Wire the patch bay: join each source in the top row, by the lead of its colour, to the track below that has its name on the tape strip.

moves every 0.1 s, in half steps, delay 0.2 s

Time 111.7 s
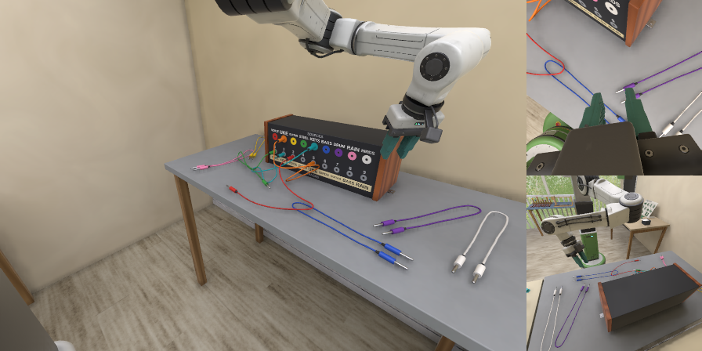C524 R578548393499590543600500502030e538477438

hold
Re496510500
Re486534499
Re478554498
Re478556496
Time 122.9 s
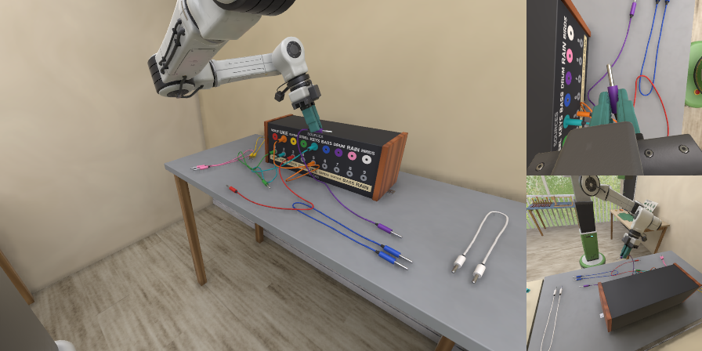C524 R540544436537591479450500414012e442499419

R443566570500424500500
R456578563500424500500
R472590558502426502500
R490596551502426502500
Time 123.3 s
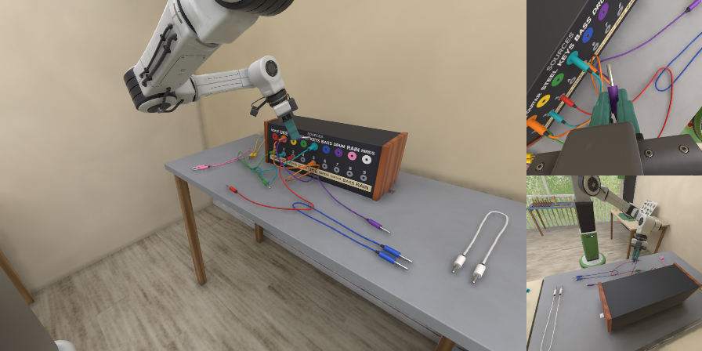C524 R525556453543590503510499400012e433506404

R503596544500430500500
R515586537500440500500
R520570529502454502500
R519548519502472502500
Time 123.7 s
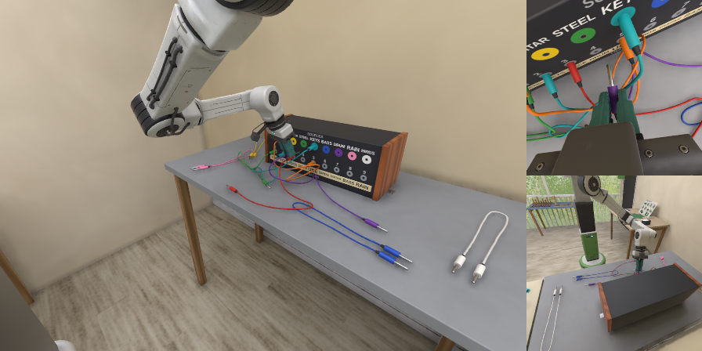C524 R523576464535590524558499418012e437519397

R513528511500486500500
hold
hold
R500500500
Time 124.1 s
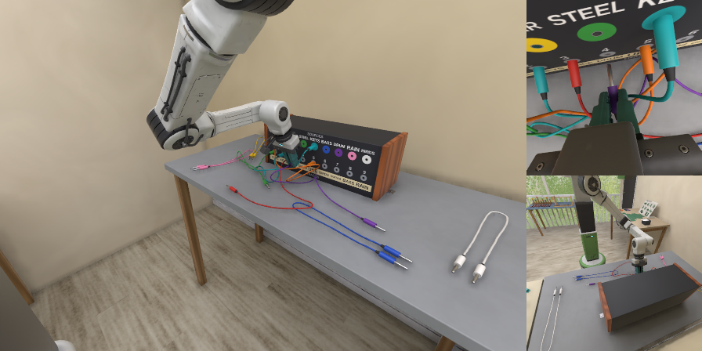C524 R526585467530590530572499431012e445527396

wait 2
R506502504500500502500
R511504509
R513502513498500502500
R513500513
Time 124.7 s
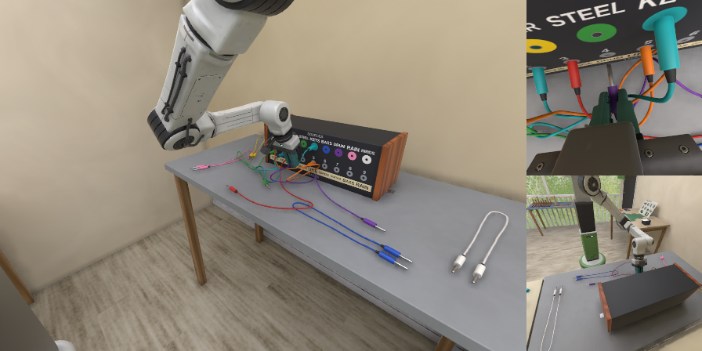C524 R526585467530590530572499431012e445527396

R513500511
R513502511
R513500513
R515500515
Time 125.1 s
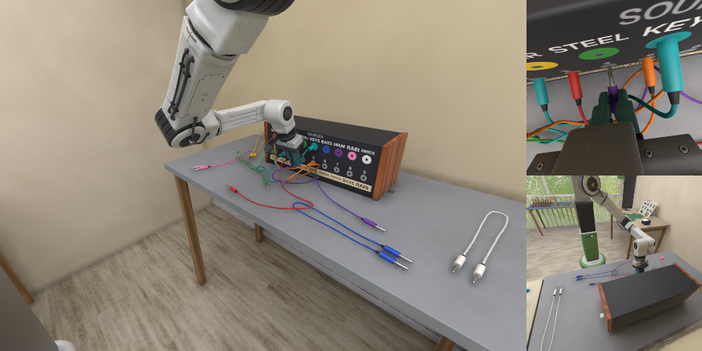C524 R529586470529591529572500430012e448527400

R519500519
R524500524
R524500524
R526500528
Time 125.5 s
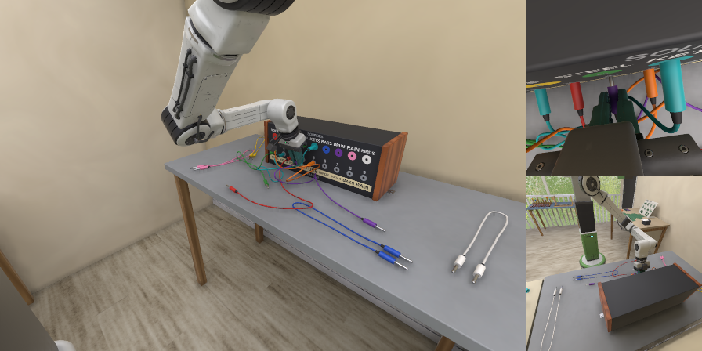C524 R532586473528591529572500431012e451526403

R522500521
hold
R511500511e498500496
R502500502e489502489
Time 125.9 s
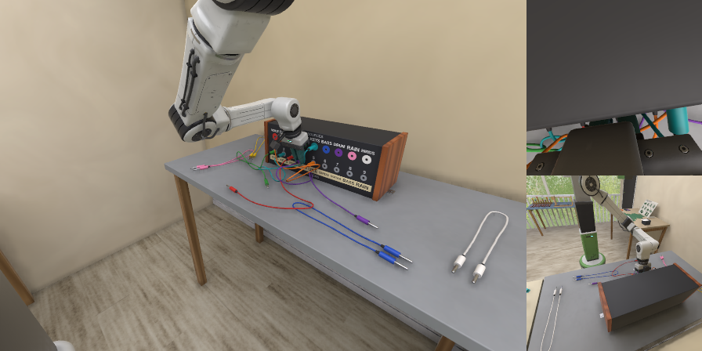C524 R534586475527593527572499430013e454525407

R500500500
hold
R502500500
hold
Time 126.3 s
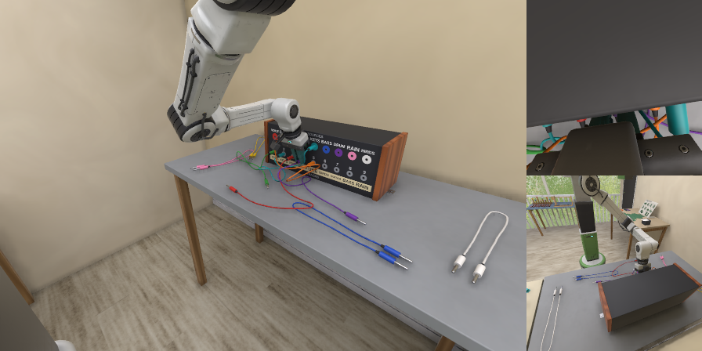C524 R534586475528591529572500431012e453526406

hold
R502500500502500498518
hold
hold
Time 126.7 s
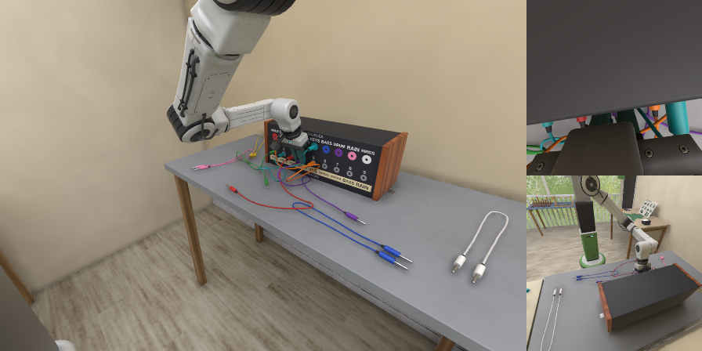C524 R534586475529591529572500431012e453526406

R500500500500500500500
hold
hold
R500496500
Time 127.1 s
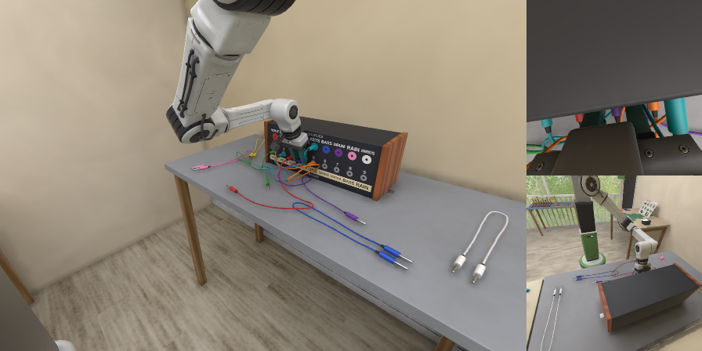C524 R534586475529591530572500430030e453526406

R496488496500502500500
R489480493500510500500
R483470489500524502500
R477464488498538502500
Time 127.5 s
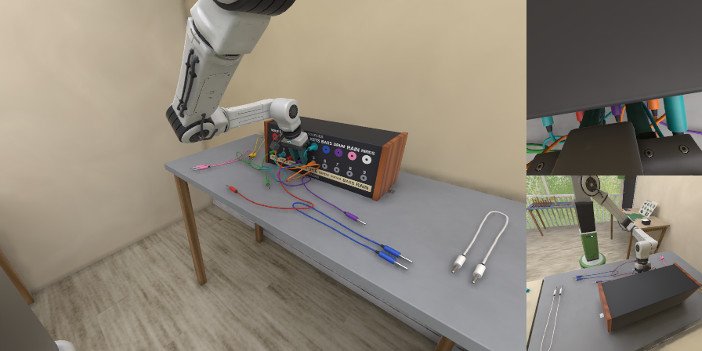C524 R534585475529591530572500430030e452525406

R473462488496554504500
R469464486496566504500
R469468486498572504500
R465472486498574504500
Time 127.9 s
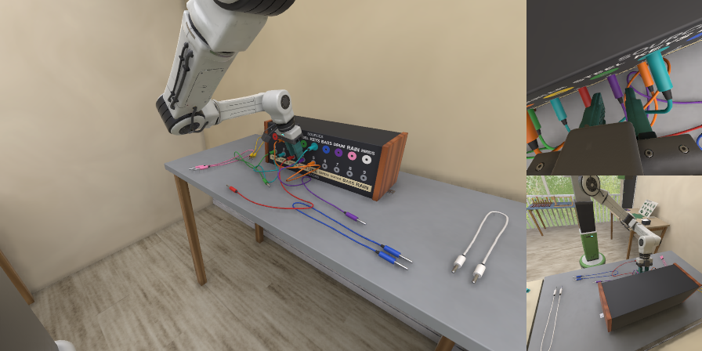C524 R530579473533592522556500417030e446519407

R465474486500576506500
R463476487500576506500
R459478485500576506500e494458527
R457482485500576506500e494458525
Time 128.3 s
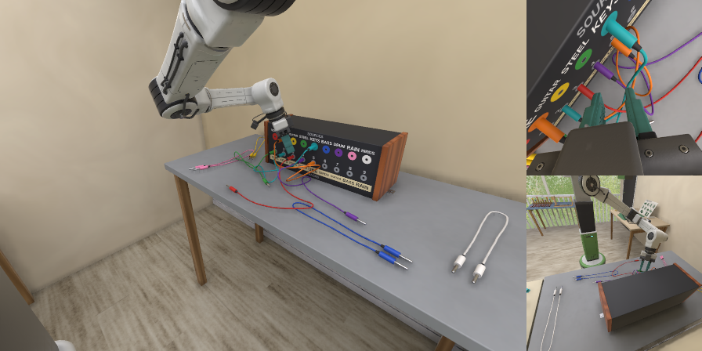C524 R523572470537593502507500400030e443510412

R457486483502576506500e495464520
R457490481502574504500e495468514
R456496479504574504500e495472512
R456506479504576504500e497476510
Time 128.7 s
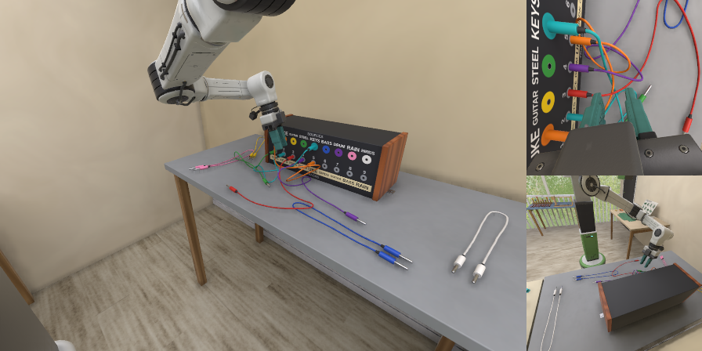C524 R513568467527595483448500415030e441502417

R461516481504576504500e499480510
R465524484504570502500
R473532488504558502500
R479532493504544502500
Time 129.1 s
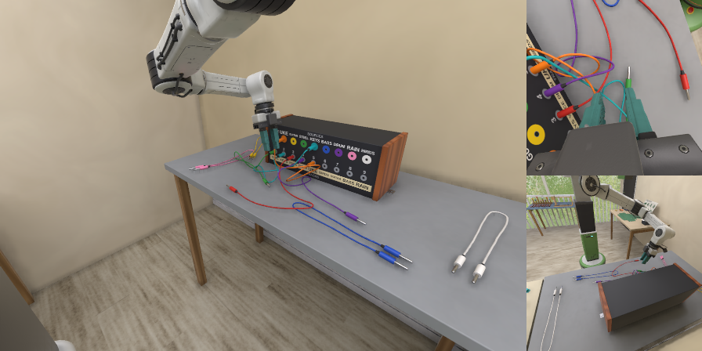C524 R504569463513596475411500454030e441497419

R486526495502528502500
R492516499500516500500
R498508500500506500500
R500502500
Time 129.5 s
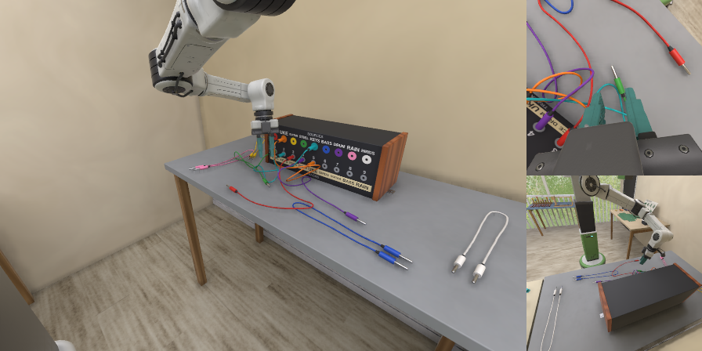C524 R500575461503597474401500486030e441497420

hold
hold
R500508496500494500500
R497520490500488500500
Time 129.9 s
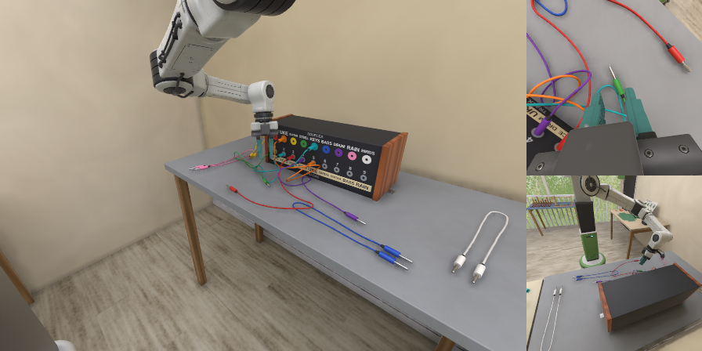C524 R499576461503597474401500489030e442498420

R497538484500480500500
R497554480502474500500
R499570482502476500500e500538474
R499576486500482500500e509538481
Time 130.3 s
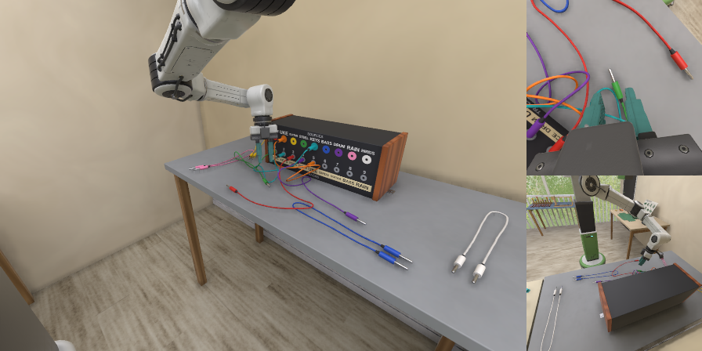C524 R499581459505597474402500481030e441501417

R499570492500488500500e515534489
R500558496
R500538498
R500520498
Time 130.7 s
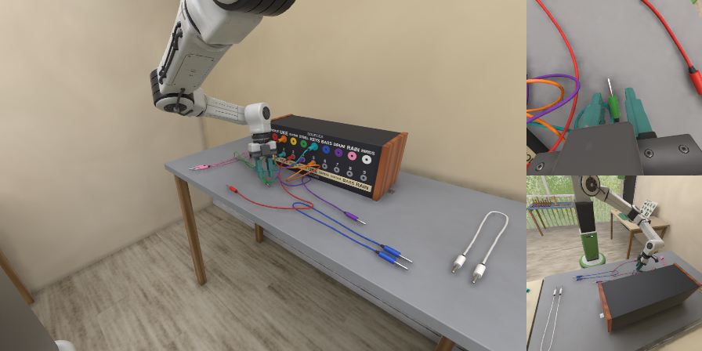C524 R499596456508597475405500467030e442509413

R498508500
R498504502
R495502510
R491502521
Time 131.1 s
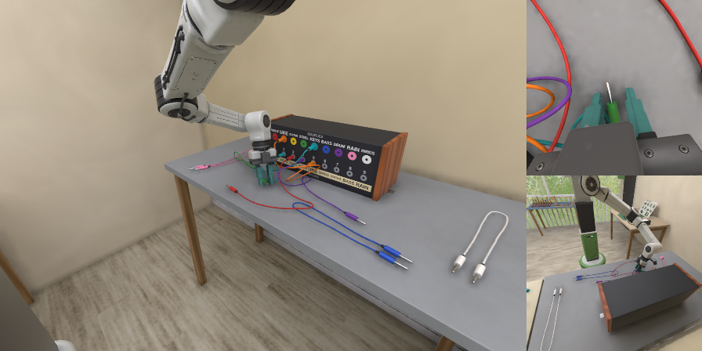C524 R499601456509597476406500467030e444511413

R490502527
R490502527
hold
R495502508
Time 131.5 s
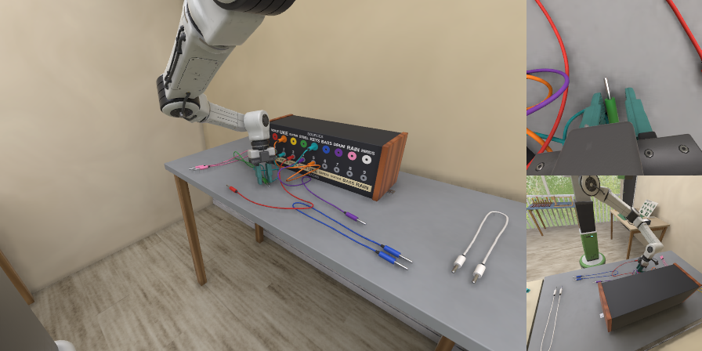C524 R498601459509597476406500467030e445511414

hold
hold
hold
R500502506
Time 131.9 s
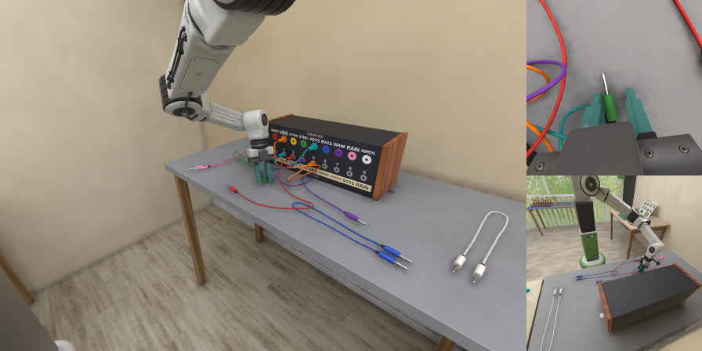C524 R497601461509597476406501467030e446511415

R501502512
R499502516
R495502518
R495502514
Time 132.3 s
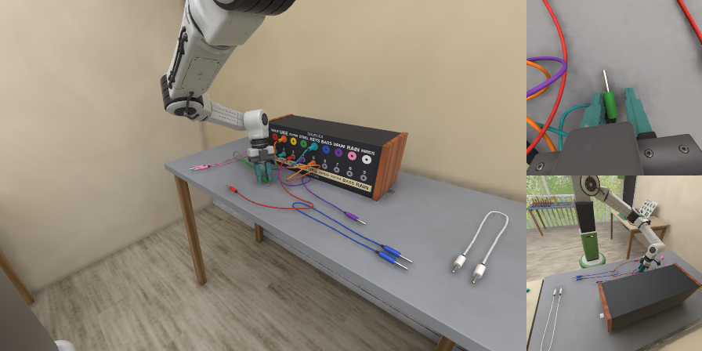C524 R497601463509597476406500467030e447511415

hold
hold
hold
hold
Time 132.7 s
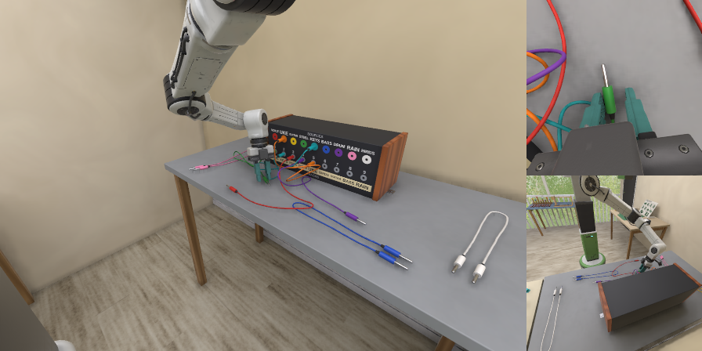C524 R497601464509597476406500467030e448511417

hold
hold
hold
hold
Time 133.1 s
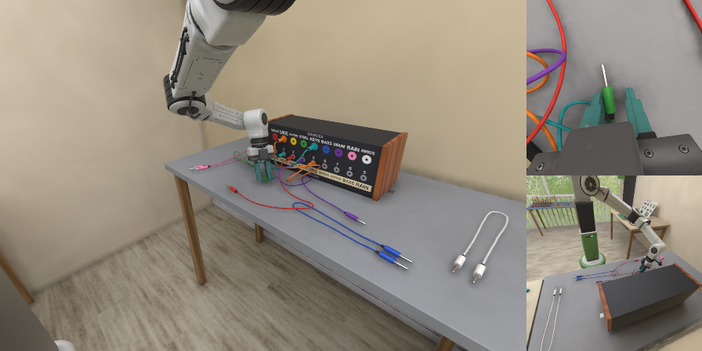C524 R497601465509597476406500467030e448511417

hold
hold
R498502500500498500470
hold
hold
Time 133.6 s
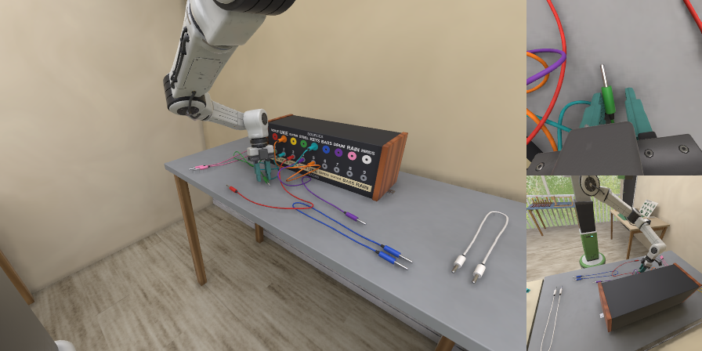C524 R497601465509597476406500467030e448511417

hold
hold
hold
hold
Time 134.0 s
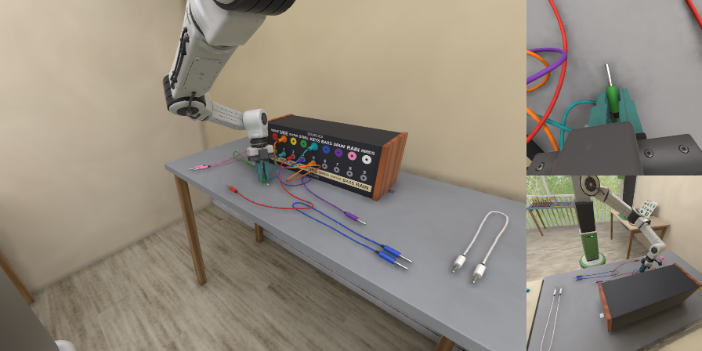C524 R497601465510597476406501467013e448511416

hold
R496492498
R496478496
R497452490
R499432482e464466495
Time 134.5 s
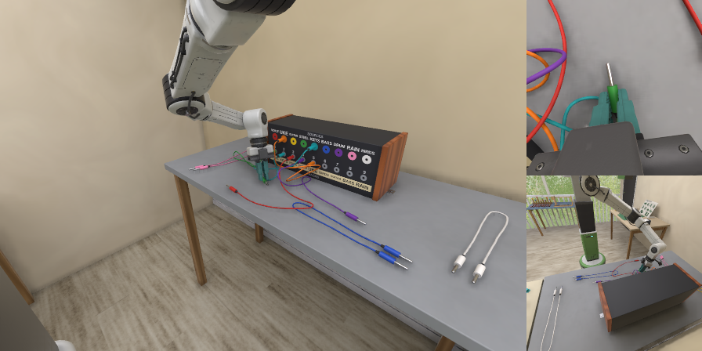C524 R496600464509597476406500466013e448511416

R500418472500496500500e455460487
R499414460498488500500e450462478
R501418454498474500500
R503428452498460500500
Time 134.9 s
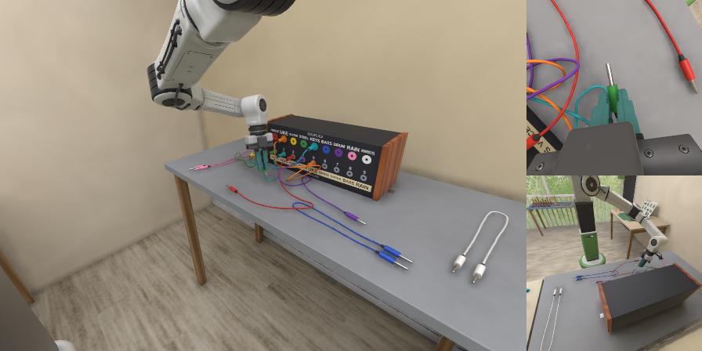C524 R496585460509597477407500464013e441504415

R509438453498444498500
R515444457498434498500
R522448466498428498500
R530448478498426500500e482504467
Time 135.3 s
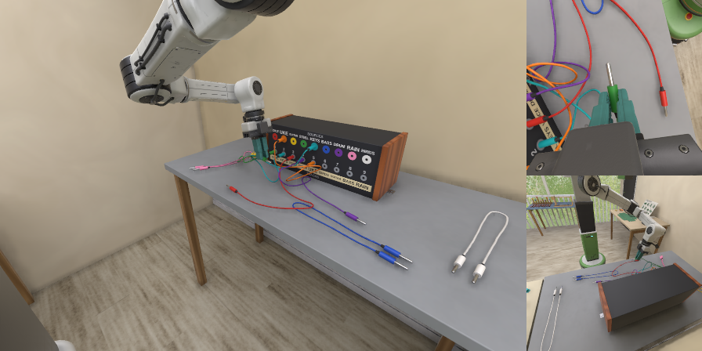C524 R497571450517597480423500436013e430501406

R540454495498426500500e493504486
R545460513500426500500e506508502
R550472528500426498500e517514515
R551482540500426498500e526520522
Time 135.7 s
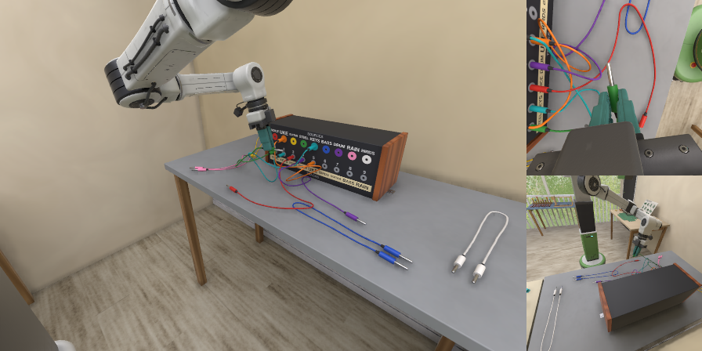C524 R504561447525596491466500406013e426502399

R551498546500426498500e534528526
R550510549500426500500e540530527
R545524547500426500500e544534525
R543534543500428498500e546538521
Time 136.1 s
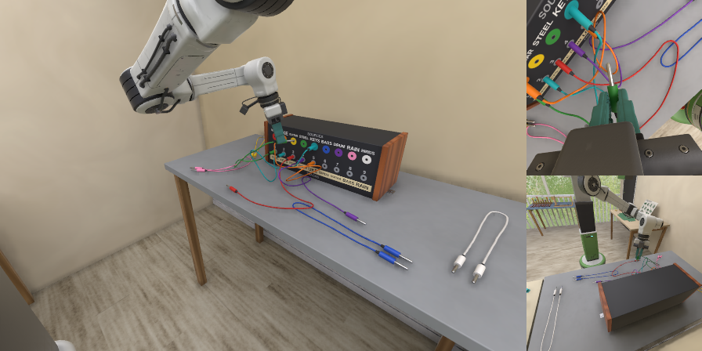C524 R515558456527596505519500402013e431506403

R537538537502436498500
R530538532502448500500
R520530523500466500500
R513520515500480500500
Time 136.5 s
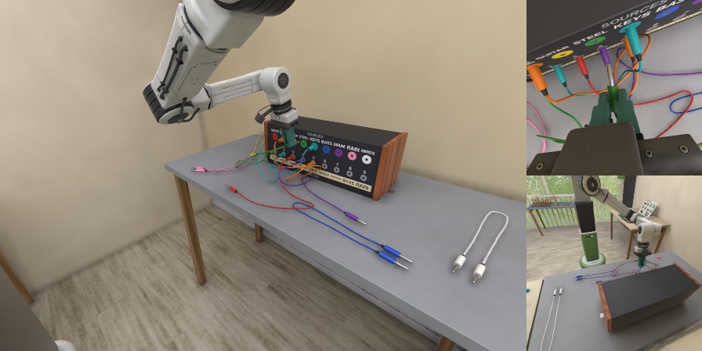C524 R523565464522596517563500422013e441513407

R507510508
hold
hold
hold
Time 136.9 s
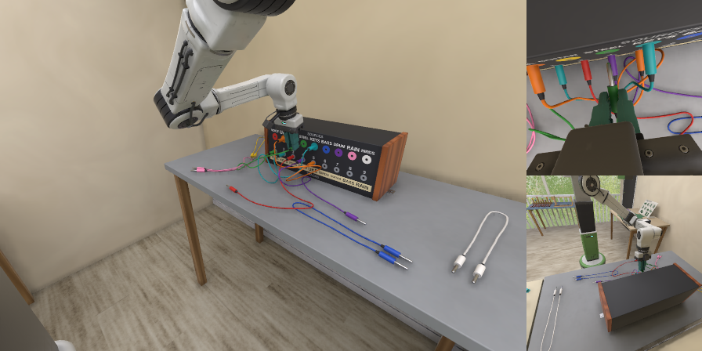C524 R526569467519596520572500431013e446517409

R506498504498500500500
R511496507498500502500
R513496511
R513498513
R511498513
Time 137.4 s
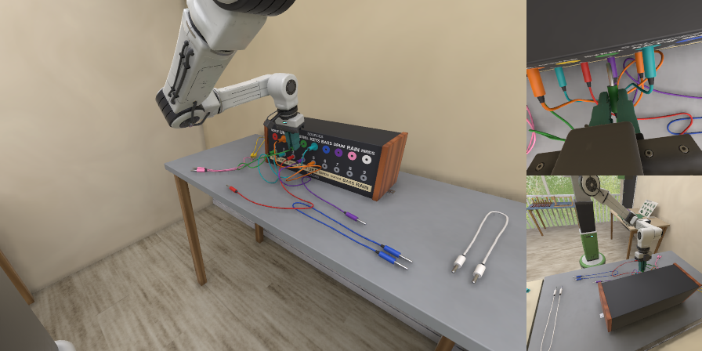C524 R527569468519596519572500431013e447517410

R513498511
R513498513
R515500515
R519500519
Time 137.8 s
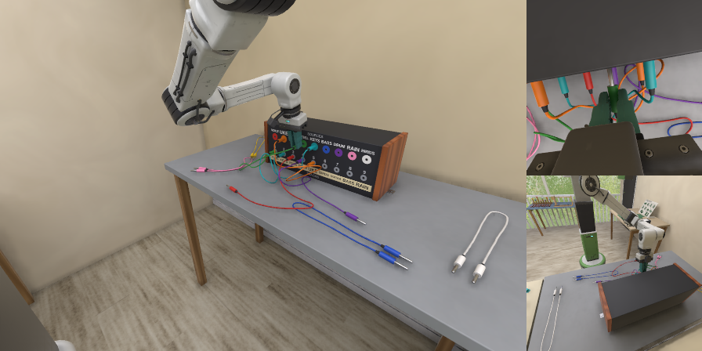C524 R529569471518596519572500431013e450516413

R522500522
R524500524
R524500524
R517500519
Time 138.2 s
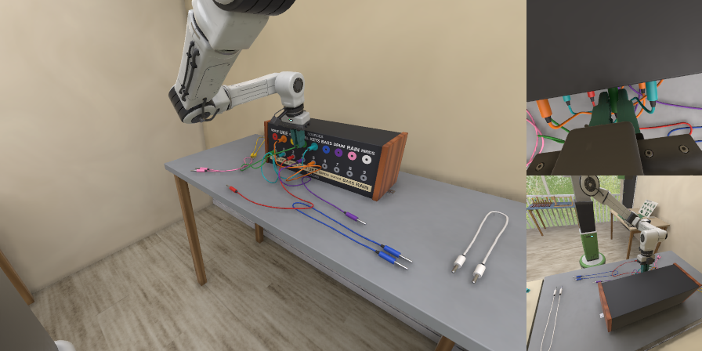C524 R532569473518597519572500431013e453516417

R515498515
R504498506
R498498498
R498498498
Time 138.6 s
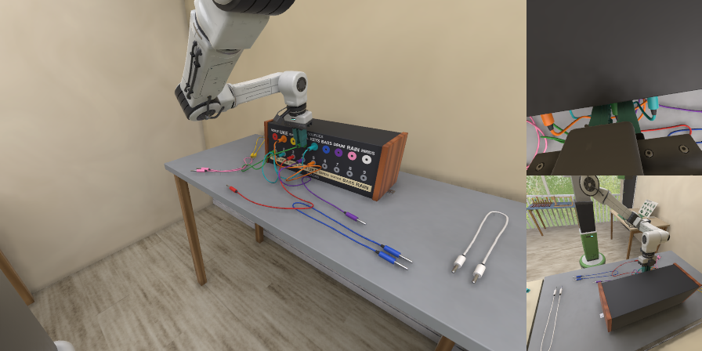C524 R534569475516597517572500431013e456515419

hold
R500498498
hold
hold
R498498498500500500517
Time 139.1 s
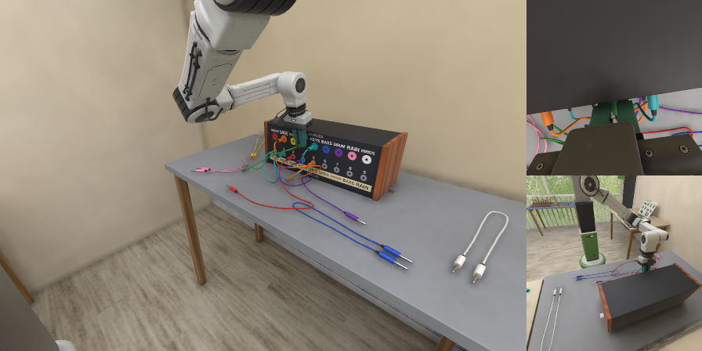C524 R534569475518596519572500431013e455516418

hold
hold
hold
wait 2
R498494498500498500500
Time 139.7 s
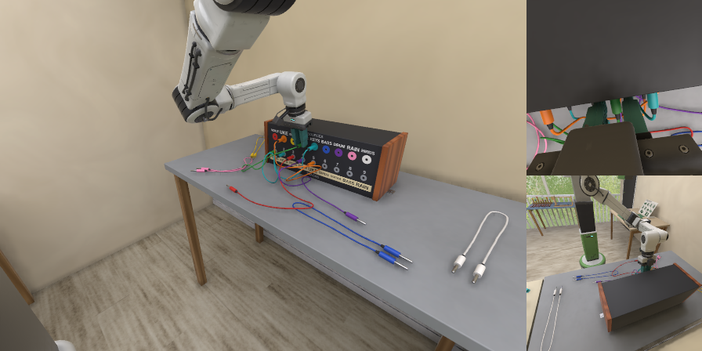C524 R534569475518596519572500431024e454516417

R492486495500496500500e490490501
R479476487500490500500
R460468479500478500500
R440470470500464500500
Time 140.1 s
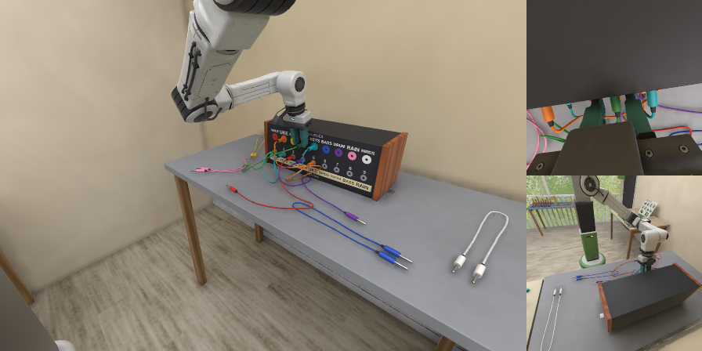C524 R533568475518596519573500432030e453515417

R421480464500452500500
R409496458498444500500
R403512457498438500500e456526421
R401526459498436500500e462528415
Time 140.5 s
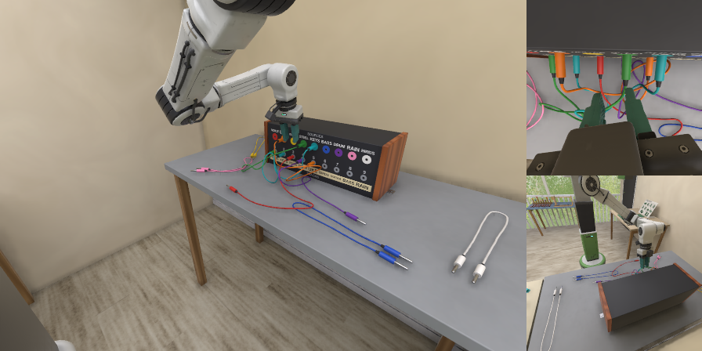C524 R523562470514596523585500447030e445516409

R401534459500436500500e472532412
R403540459500436500500e479534409
R405542459498438500500
R407546461498438502500
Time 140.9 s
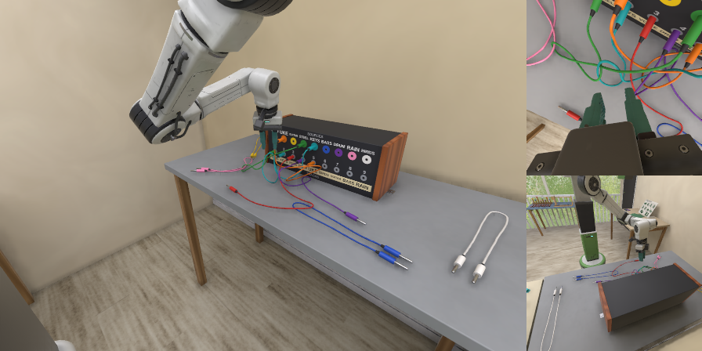C524 R500566460502596527600499495030e437522391

R409550460498438502500
R417552464500444500500
R430550469500452500500
R448542478500464500500
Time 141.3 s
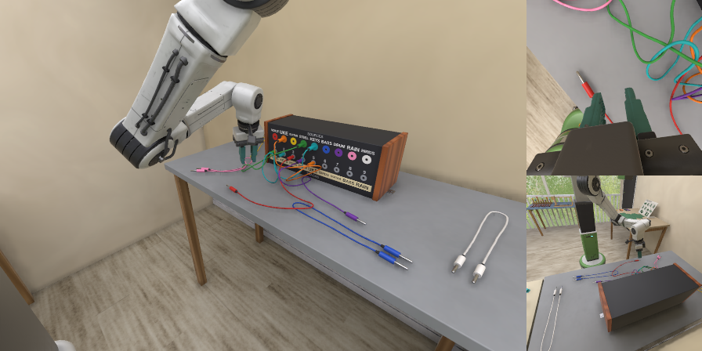C524 R481576452490597524592500540030e436529373

R469530486498480500500
R483518491498490502500
R494508496
hold
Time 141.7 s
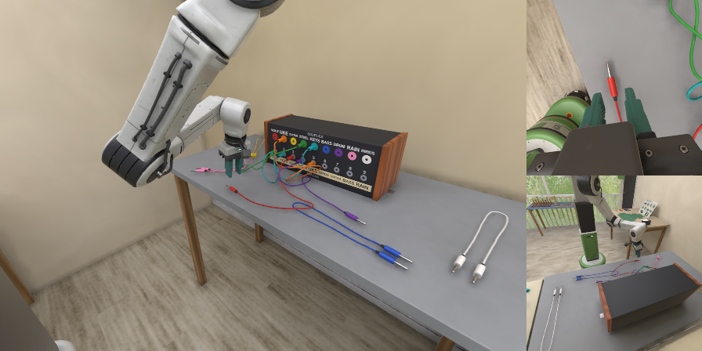C524 R469585447484597520578499563030e438533362

hold
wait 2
R500510502
R500524502
R500544502500500498500
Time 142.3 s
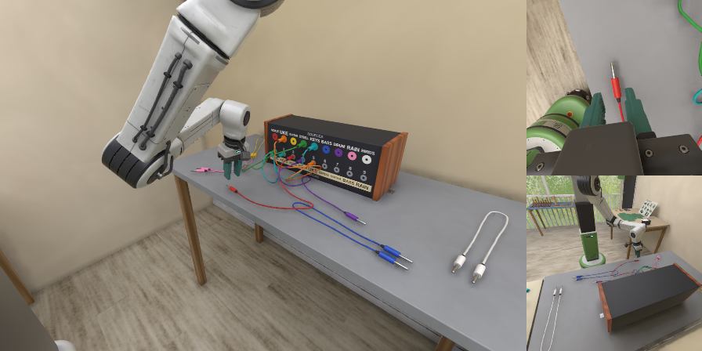C524 R468586447483597520577500564030e438533362

R500554502
R500552502
R500540502
R500528500
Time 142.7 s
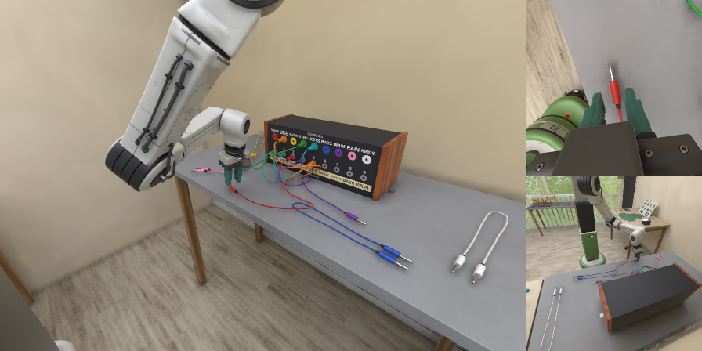C524 R468595447484597520577500564030e440535361

R500516500
R500506500
hold
hold
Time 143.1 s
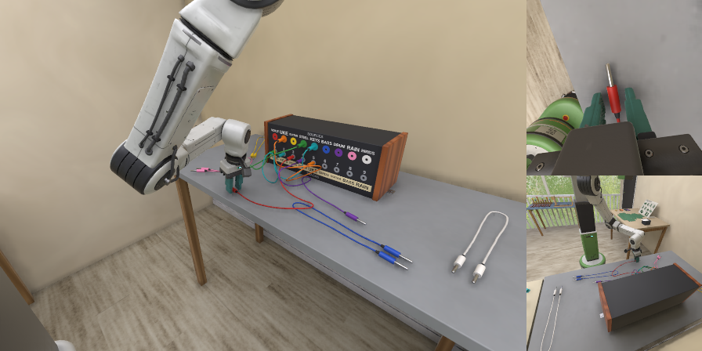C524 R469601447484597520577500564030e441536361

hold
R500500500500500500470
hold
hold
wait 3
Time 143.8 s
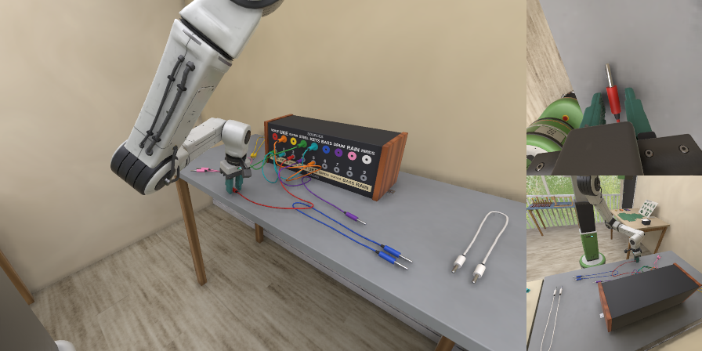C524 R469601447484597520577500564030e441536361

hold
hold
R500492500
R500482500500502500500
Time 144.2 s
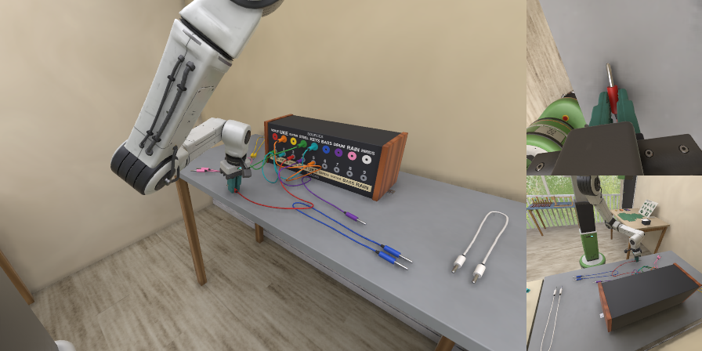C524 R469601447484597520577500564013e441536361

R500462502500508500500
R502440504500518500500
R507420510500530500500
R509406515500542500500e452452526
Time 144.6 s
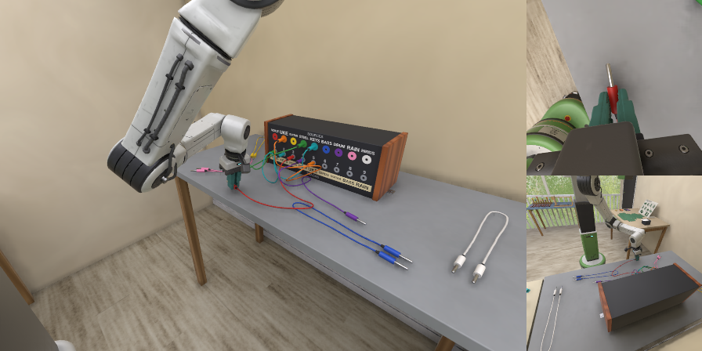C524 R469597448484597520578500562013e440535361

R514400523500550500500e451444538
R518400533500554500500e455442549
R525408544500556500500e466444563
R530418556500556500500e475444574
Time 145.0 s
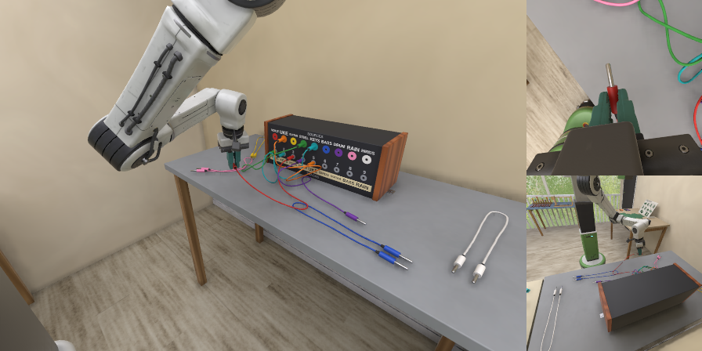C524 R471576451492597524594500533013e431526366

R537432568500554500500e488448583
R544446577500554500500e500454588
R548466583500554498500e512460589
R552486584500554498500e524466588
